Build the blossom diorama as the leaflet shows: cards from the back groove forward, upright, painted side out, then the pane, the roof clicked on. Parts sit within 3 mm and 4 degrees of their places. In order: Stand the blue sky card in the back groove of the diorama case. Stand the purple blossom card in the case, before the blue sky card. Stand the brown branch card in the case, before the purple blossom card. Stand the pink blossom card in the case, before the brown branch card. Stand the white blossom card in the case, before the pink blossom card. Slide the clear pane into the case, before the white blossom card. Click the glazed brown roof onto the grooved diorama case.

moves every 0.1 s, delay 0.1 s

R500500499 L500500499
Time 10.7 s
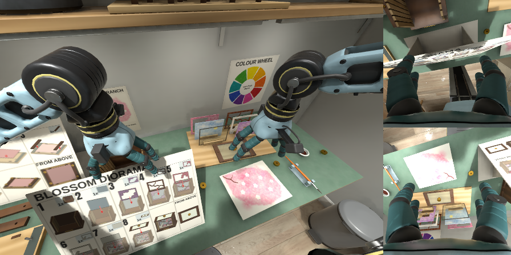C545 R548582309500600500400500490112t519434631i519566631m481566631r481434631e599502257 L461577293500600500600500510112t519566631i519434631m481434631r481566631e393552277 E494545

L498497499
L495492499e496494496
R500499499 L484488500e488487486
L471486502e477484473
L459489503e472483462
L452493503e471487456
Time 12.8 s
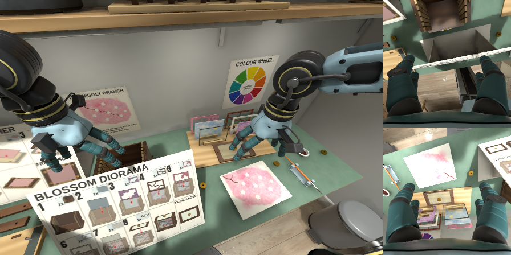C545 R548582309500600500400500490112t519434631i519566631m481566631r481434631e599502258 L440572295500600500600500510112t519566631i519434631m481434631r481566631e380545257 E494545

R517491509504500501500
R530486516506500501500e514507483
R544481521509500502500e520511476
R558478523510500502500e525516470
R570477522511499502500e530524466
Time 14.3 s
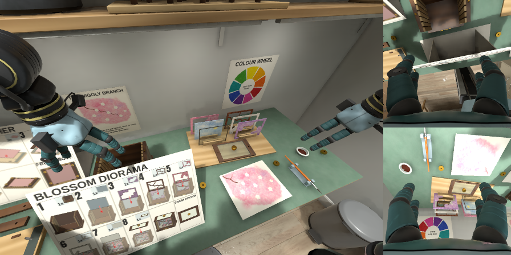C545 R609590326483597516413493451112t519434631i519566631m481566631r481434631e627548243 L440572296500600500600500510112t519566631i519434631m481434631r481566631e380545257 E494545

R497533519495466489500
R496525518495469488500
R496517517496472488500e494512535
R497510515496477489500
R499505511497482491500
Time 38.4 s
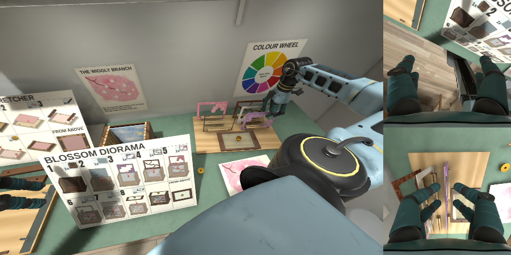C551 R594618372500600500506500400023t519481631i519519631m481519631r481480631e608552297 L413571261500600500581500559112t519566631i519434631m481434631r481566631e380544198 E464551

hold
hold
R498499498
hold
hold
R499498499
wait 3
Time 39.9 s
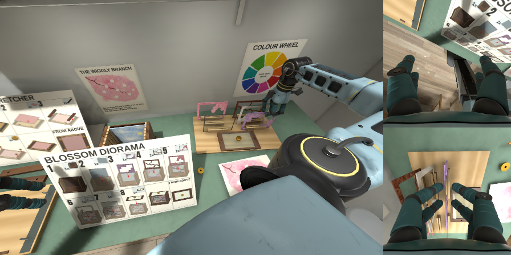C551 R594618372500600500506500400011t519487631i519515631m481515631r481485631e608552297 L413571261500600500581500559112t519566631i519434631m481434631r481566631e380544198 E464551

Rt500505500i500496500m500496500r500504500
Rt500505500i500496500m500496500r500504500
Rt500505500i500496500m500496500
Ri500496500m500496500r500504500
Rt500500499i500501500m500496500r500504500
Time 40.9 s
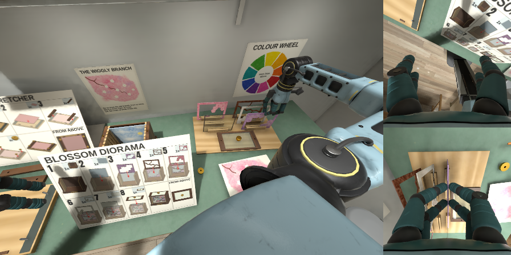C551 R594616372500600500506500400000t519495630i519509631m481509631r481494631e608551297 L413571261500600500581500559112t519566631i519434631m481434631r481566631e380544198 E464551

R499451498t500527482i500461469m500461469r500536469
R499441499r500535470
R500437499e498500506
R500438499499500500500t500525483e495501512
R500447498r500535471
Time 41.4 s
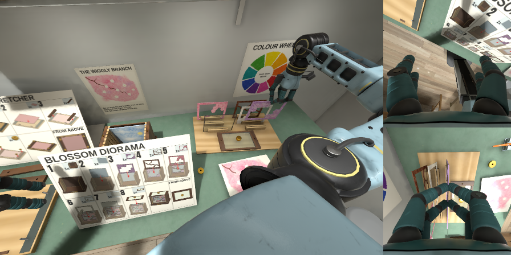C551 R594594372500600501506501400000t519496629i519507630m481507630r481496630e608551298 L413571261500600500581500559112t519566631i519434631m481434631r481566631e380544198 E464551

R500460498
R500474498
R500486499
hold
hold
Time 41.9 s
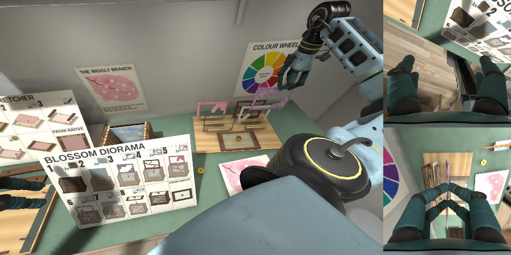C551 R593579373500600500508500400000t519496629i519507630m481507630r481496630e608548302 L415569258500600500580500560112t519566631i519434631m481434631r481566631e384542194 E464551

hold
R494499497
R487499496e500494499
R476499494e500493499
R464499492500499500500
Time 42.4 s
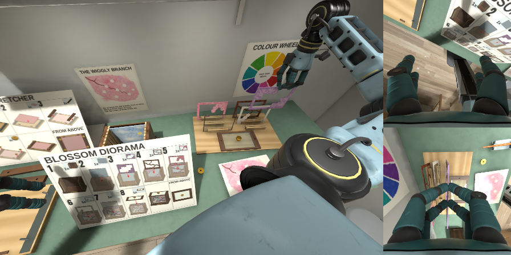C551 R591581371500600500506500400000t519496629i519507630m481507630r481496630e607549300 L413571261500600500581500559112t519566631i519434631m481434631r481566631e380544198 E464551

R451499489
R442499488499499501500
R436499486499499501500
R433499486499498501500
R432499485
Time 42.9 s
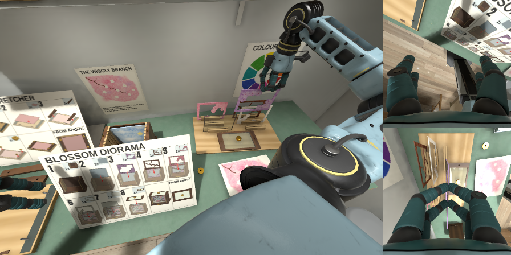C551 R569579368501600499510499400000t519496629i519507630m481507630r481496630e605547306 L415569258500600500580500561112t519566631i519434631m481434631r481566631e384542194 E464551

R432499485
R432499485499499501500
R432499486499498501500
R431499486
R431500486
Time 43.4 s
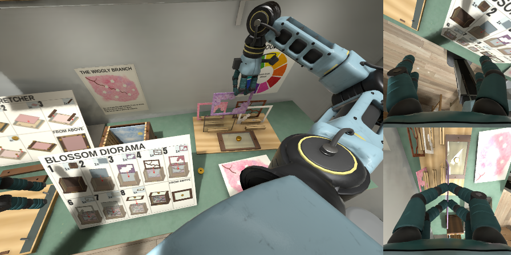C551 R541579362501600498512498401000t519496629i519507630m481507630r481496630e596549319 L415569258500600500580500561112t519566631i519434631m481434631r481566631e384542194 E464551

R432499486499499501500e460505537 Le500500499
R432499486i500462469r500534472e455503535
R432499486499498500500
R432499485
R432499485500498501500e446498525
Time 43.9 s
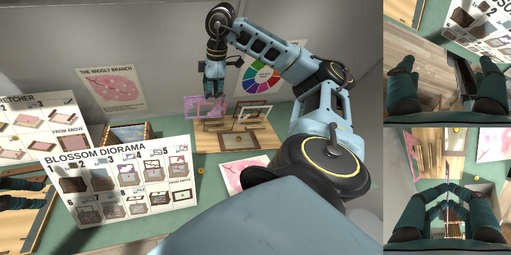C551 R512579357501600497514497401000t519496629i519507630m481507630r481496630e577550334 L415569258500600500580500561112t519566631i519434631m481434631r481566631e384541193 E464551

R433499485500498501500e447490521 Le500500500
R433499486e447483516
R433499486500499501500e445481512
R433499487500499501500
R433499487500499501500
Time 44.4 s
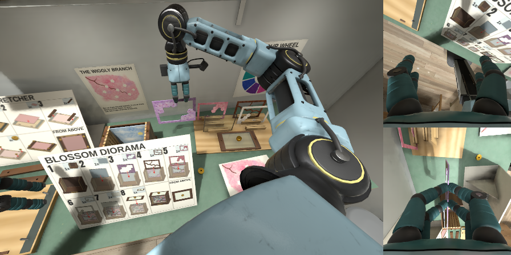C551 R484579351501600496516496401000t519496629i519507630m481507630r481496630e553545341 L415569257500600500580500561112t519566631i519434631m481434631r481566631e384541193 E464551

R433499487500499501500
R433500486500499501500
R433500486
R435500486500499502500
R441500488
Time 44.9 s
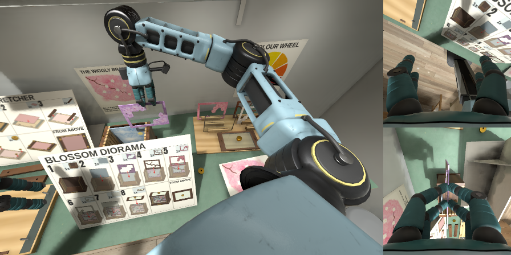C551 R459579346502600495517495402000t519496629i519507630m481507630r481496630e532543339 L415569257500600500580500561112t519566631i519434631m481434631r481566631e384541193 E464551

R449500490
R463500492501500501500
R475500495
R487500497
hold
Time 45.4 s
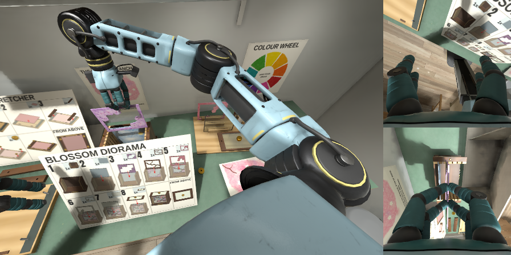C551 R438579341501600495518495402000t519496629i519508630m481507630r481496630e511541331 L415569257500600500580500561112t519566631i519434631m481434631r481566631e385541193 E464551

R500500500
Ri500461468r500534473
hold
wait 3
R503500500
hold
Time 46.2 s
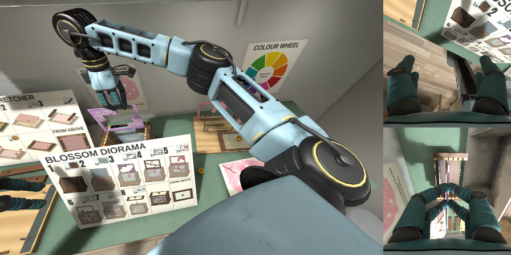C551 R437579341501600495518495402000t519496629i519507630m481507630r481496630e511541331 L415569257500600500580500561112t519566631i519434631m481434631r481566631e385541193 E464551

hold
hold
hold
R502499501
R502500502
R502501504
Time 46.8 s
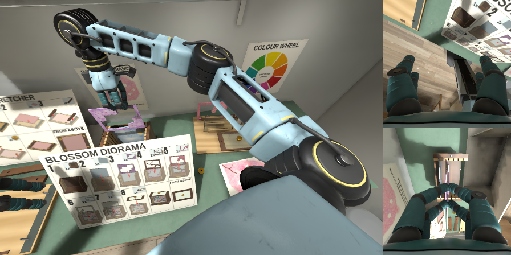C551 R437579341501600495518495402000t519496629i519507630m481507630r481496630e511541331 L415569257500600500580500561112t519566631i519434631m481434631r481566631e385541193 E464551

R502502505
R502503504
R502504503
R502505501
R502505500
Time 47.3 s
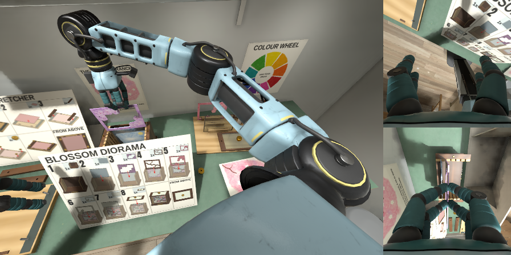C551 R438581343501600495518495402000t519496629i519507630m481507630r481496630e511541331 L415569257500600500580500561112t519566631i519434631m481434631r481566631e385541193 E464551

R502506500
R502506500i500461467r500533474
hold
R501502499
hold
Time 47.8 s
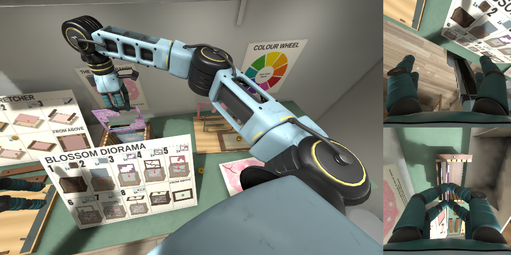C551 R438583343501600495518495402000t519496629i519507630m481507630r481496630e511543331 L415569257500600500580500561112t519566631i519434631m481434631r481566631e385541193 E464551

hold
hold
R502504500499500501500
R502510500
R502521500
R502530499
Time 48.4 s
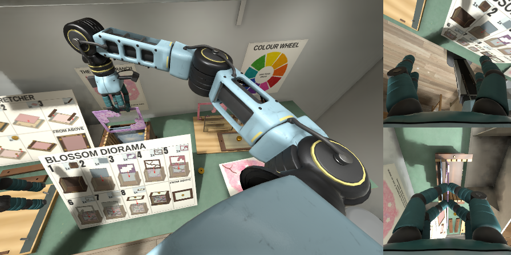C551 R438584343500600495518495402000t519496629i519507630m481507630r481496630e512543332 L415569257500600500580500561112t519566631i519434631m481434631r481566631e385541193 E464551

R502538499
R501542500
R501542500
R502539500
R502531499
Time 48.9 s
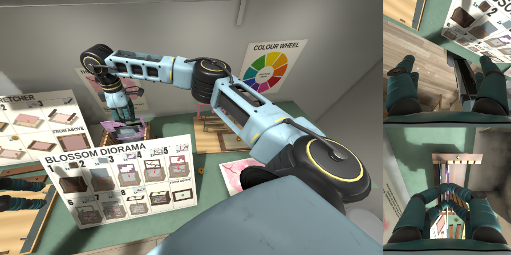C551 R437600343500600494518494402000t519496629i519507630m481507630r481496630e513550333 L415569257500600500580500561112t519566631i519434631m481434631r481566631e385541193 E464551

R502522499
R501512499
hold
hold
hold
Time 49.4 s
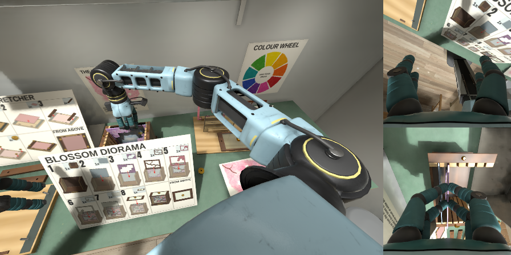C551 R437609343500600494518495402000t519496629i519507630m481507630r481496630e513555333 L415569257500600500580500561112t519566631i519434631m481434631r481566631e385541193 E464551

Rt500520488i500468477m500469479r500526483
Rt500507496i500488494m500488494r500510495
Rt500499500i500501500m500501500r500499500
Rt500497500i500503500m500503500r500497500
Rt500495500i500505500m500505500r500495500
Rt500488501i500510500m500510500r500489500
Rt500489501r500489500
Ri500505500m500506500r500492501
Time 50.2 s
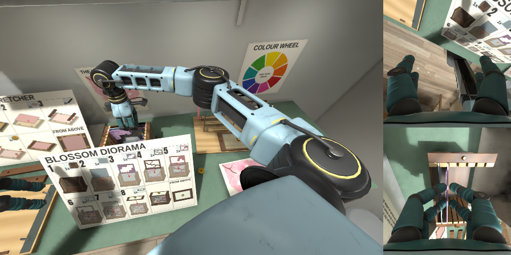C551 R437609343500600494518495402012t519487630i519515631m481514631r481488630e513555333 L415569257500600500580500561112t519566631i519434631m481434631r481566631e385541193 E464551

Rm500502500
hold
R502500500
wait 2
R502493499t500498500i500501500m500501500r500499500
R502487500
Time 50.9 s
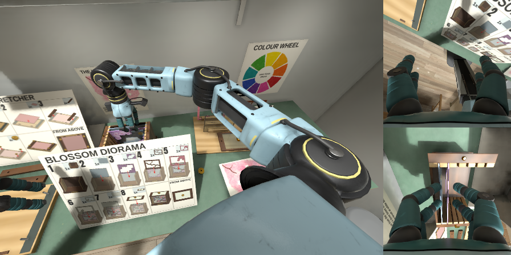C551 R438609343500600494518495402021t519482631i519518631m481518631r481482631e513555333 L415569257500600500580500561112t519566631i519434631m481434631r481566631e385541193 E464551

R507478501
R513473504r500499500
R527477508
R540485512
R553493517500501500500
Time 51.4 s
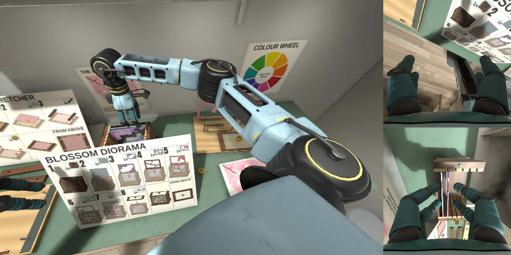C551 R445600346500600495518495402023t519480631i519519631m481519631r481481631e521551336 L415569257500600500580500561112t519566631i519434631m481434631r481566631e385541193 E464551

R562498520
R567501521
R568502521500501499500
R568502521500502499500
R568502521
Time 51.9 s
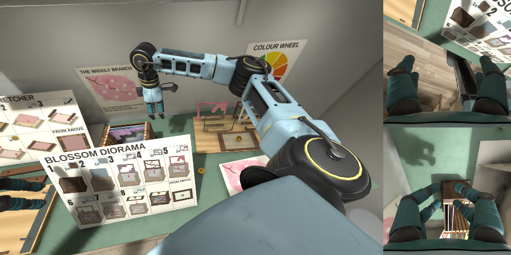C551 R470600355499600496516496401023t519480631i519519631m481519631r481480631e546552341 L415569257500600500580500561112t519566631i519434631m481434631r481566631e384541193 E464551

R568502521500501499500
R568502522501501499500
R568502522
R568502521501502499500
R568502521
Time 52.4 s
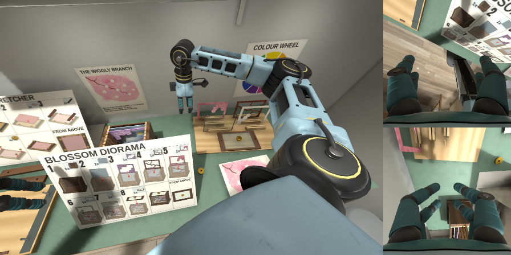C551 R495601364499600497515497401023t519480631i519519631m481519631r481480631e565553338 L415569257500600500580500561112t519566631i519434631m481434631r481566631e384541193 E464551

R568502521
R568502521500501499500
R567502521501502499500
R567501520
R567501520
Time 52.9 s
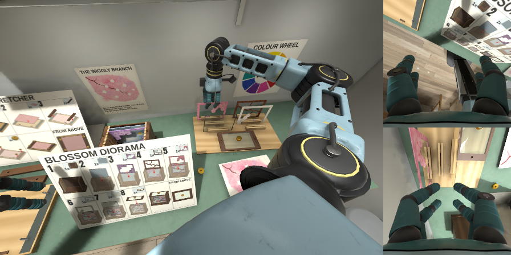C551 R526602374499600497512498401023t519480631i519519631m481519631r481480631e586552328 L415569258500600500580500561112t519566631i519434631m481434631r481566631e384541193 E464551

R567501520501501499500
R567502521
R566502521501502499500
R566501521
R566501520501502499500
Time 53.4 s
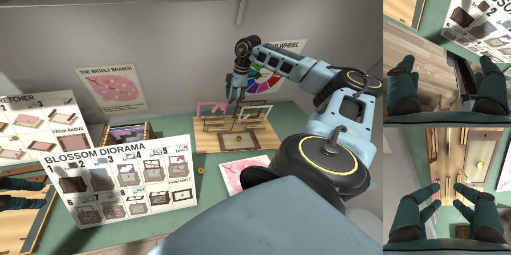C551 R554603384499600498510498401023t519480631i519519631m481519631r481480631e595551320 L415569258500600500580500561112t519566631i519434631m481434631r481566631e384541193 E464551

R566501520
R565501520502501499500
R562502519502501499500
R551507515502501499500
R539513512
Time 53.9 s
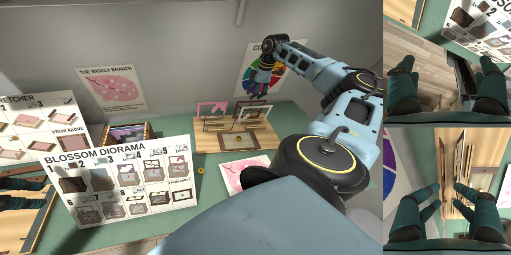C551 R578604392499600499509499400023t519480631i519519631m481519631r481480631e597551318 L415569258500600500580500561112t519566631i519434631m481434631r481566631e384541193 E464551

R524516507501501499500
R512516503
R504511500
hold
R500501499
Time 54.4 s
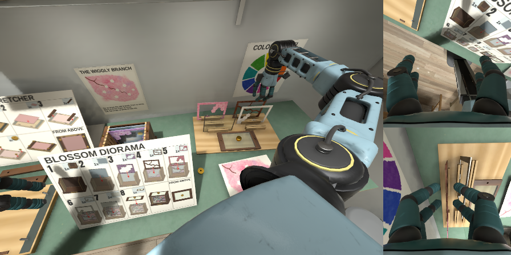C551 R587612394500600500506500400023t519480631i519519631m481519631r481480631e595554318 L413571261500600500581500559112t519566631i519434631m481434631r481566631e380544197 E464551

hold
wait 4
R498499498
R497499498
hold
hold
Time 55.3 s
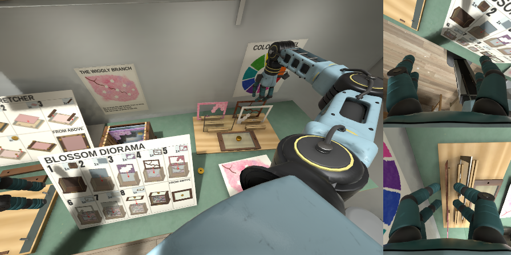C551 R586610395500600500508500400023t519480631i519519631m481519631r481480631e596551319 L415569258500600500580500561112t519566631i519434631m481434631r481566631e384541193 E464551

hold
R500503498
R500508498
R500512498
R500513498
R500509498
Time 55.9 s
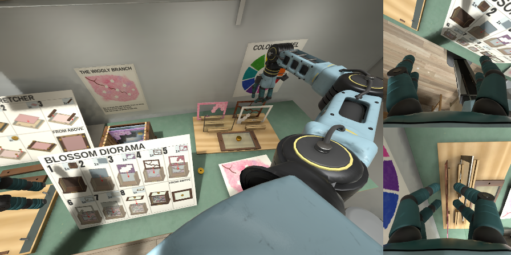C551 R586613395500600500508500400023t519480631i519519631m481519631r481480631e596552319 L415569258500600500580500561112t519566631i519434631m481434631r481566631e384541193 E464551

R500504498501499500500
hold
hold
hold
R500499499t500504500i500495500m500496500r500505500
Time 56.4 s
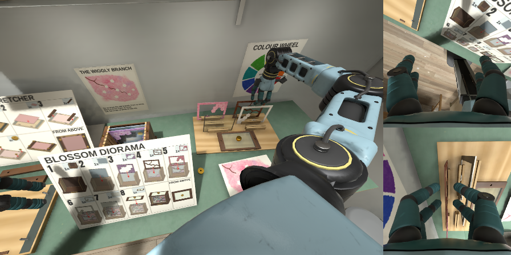C551 R586615395500600500509500400023t519480631i519519631m481519631r481480631e596552319 L415569258500600500580500561112t519566631i519434631m481434631r481566631e384541193 E464551

hold
Rt500504500m500496500r500505500
Rt500504500i500495500m500496500r500505500
Rt500504500i500496500m500496500r500505500
Rt500504500i500496500m500496500r500505500
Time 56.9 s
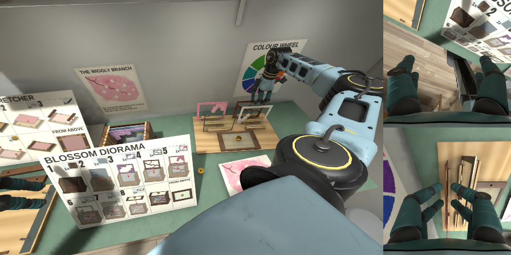C551 R586615395500600500509500400011t519486631i519513631m481514631r481487631e596552319 L415569258500600500580500560112t519566631i519434631m481434631r481566631e384541193 E464551

Rt500504500i500495500m500496500r500505500
Rt500504500m500496500r500505500
Rt500504500i500495500m500496500r500505500
Rt500504500i500495500m500496500r500505500
Rt500504500i500500501m500496500r500501500
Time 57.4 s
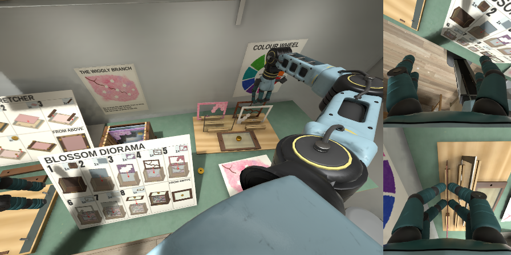C551 R586615395500600500509500400000t519492631i519508631m481509631r481493632e596552319 L415569258500600500580500561112t519566631i519434631m481434631r481566631e384541193 E464551

Rt500501500i500498499m500499500r500502499
R500498499t500510495i500482490m500483491r500519490
R500493499t500520488i500467478m500469479r500533478
R500485499t500526482i500460467m500461468r500540466
R500471498
R500458498i500462468
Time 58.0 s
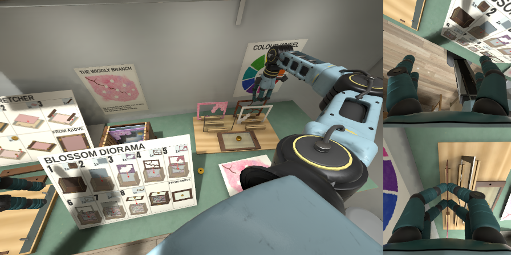C551 R587613394500600501506501400000t519495629i519506631m481506630r481495631e596554317 L413571261500600500581500559112t519566631i519434631m481434631r481566631e380544197 E464551

R499445498t500524484r500538467
R500438498
R500437499
R500442499
R499454498
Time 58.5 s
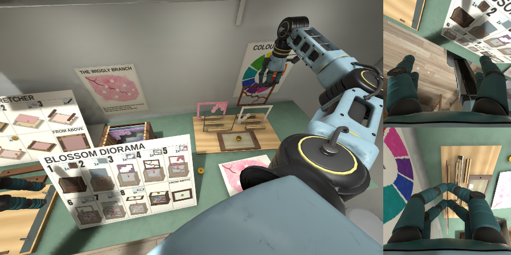C551 R586587395500600501509501400000t519495629i519506630m481506630r481495631e595549320 L415569258500600500580500561112t519566631i519434631m481434631r481566631e384541193 E464551

R499467498
R499481498
hold
hold
hold
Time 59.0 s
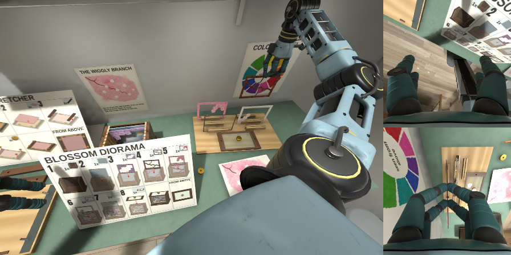C551 R586579395500600500509500400000t519495629i519506631m481506630r481495631e593549322 L415569258500600500580500560112t519566631i519434631m481434631r481566631e384541193 E464551

hold
R495499497
R488499494
R477499490
R466499485
R454499481
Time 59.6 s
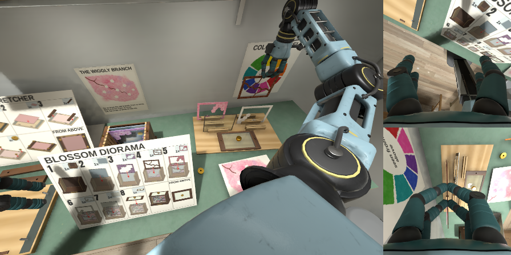C551 R583581393500600501507501400000t519495629i519506631m481506630r481495631e593551321 L413571261500600500581500559112t519566631i519434631m481434631r481566631e380544197 E464551

R445499477499499501500
R439499475
R436499474
R435499474499499501500
R435499474
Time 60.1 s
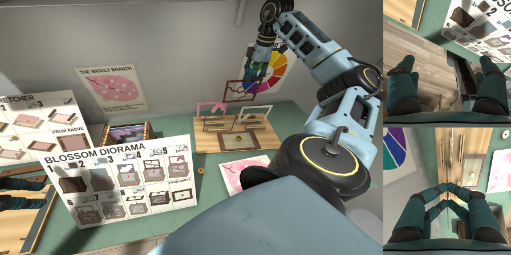C551 R558579384500600501510501400000t519495629i519506631m481506630r481495631e593549322 L415569258500600500580500561112t519566631i519434631m481434631r481566631e384541193 E464551

R435498474499499501500
R435499474e480500518 Le500500499
R435499474499499501500
R435499474499499501500
R435499474
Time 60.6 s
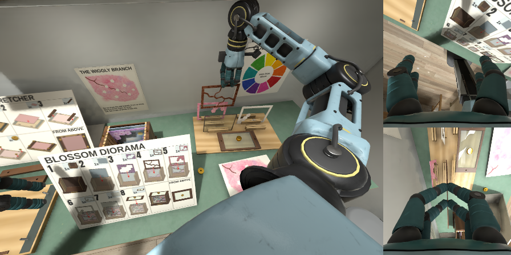C551 R534579375500600500511500401000t519495629i519506631m481506630r481495631e588550327 L415569258500600500580500561112t519566631i519434631m481434631r481566631e384541193 E464551

R435499474499499501500
R435499474
R436499474500499501500
R436499474500499501500e455494517
R436499475e454488515
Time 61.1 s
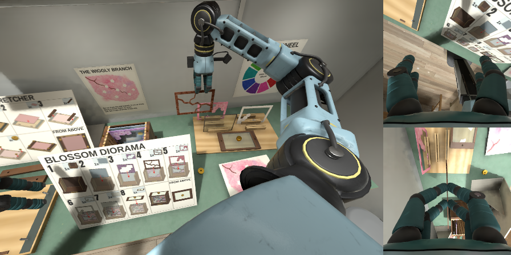C551 R507579364500600499512499401000t519495629i519506631m481506630r481495631e572550336 L415569258500600500580500561112t519566631i519434631m481434631r481566631e384541193 E464551

R436499475500499501500e452482512
R436499475e450483509
R436499475500499501500e447487506
R436499475t500523485m500462468r500538468e443492503
R436499475500499501500
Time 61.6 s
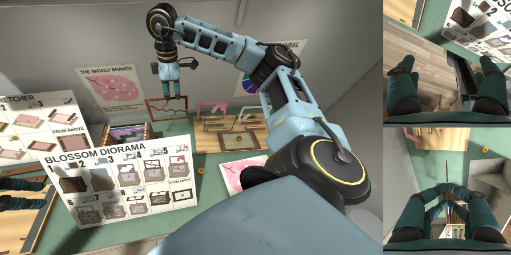C551 R477579353500600499513499401000t519495629i519506631m481506630r481495631e547544341 L415569257500600500580500561112t519566631i519434631m481434631r481566631e384541193 E464551

R436499475500499501500
R437499475500499501500
R438500475
R444500477
R452500481
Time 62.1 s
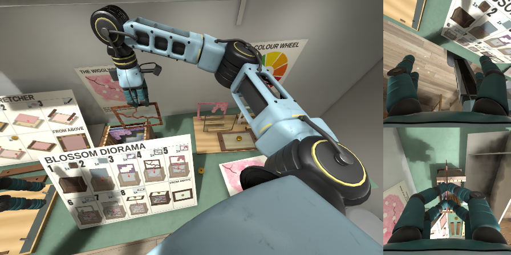C551 R451578342501600498515498401000t519495629i519506630m481506630r481495631e522542336 L415569257500600500580500561112t519566631i519434631m481434631r481566631e384541193 E464551

R465500486
R477500490
R488500494
hold
hold
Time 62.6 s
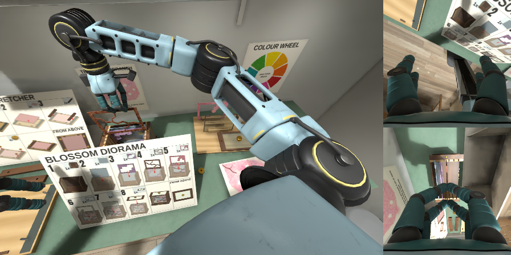C551 R438579337500600498515498401000t519495629i519506630m481506630r481495631e513541332 L415569257500600500580500560112t519566631i519434631m481434631r481566631e385541193 E464551

hold
hold
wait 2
R503500500
R504500501
hold
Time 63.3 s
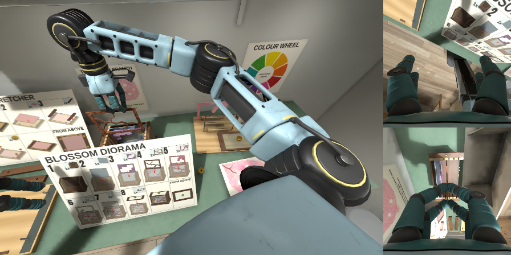C551 R438579337500600499515499401000t519495629i519506630m481506630r481495631e513541332 L415569257500600500580500561112t519566631i519434631m481434631r481566631e385541193 E464551

hold
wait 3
R501500501
R501501503499500500500
R502502504
R502503504
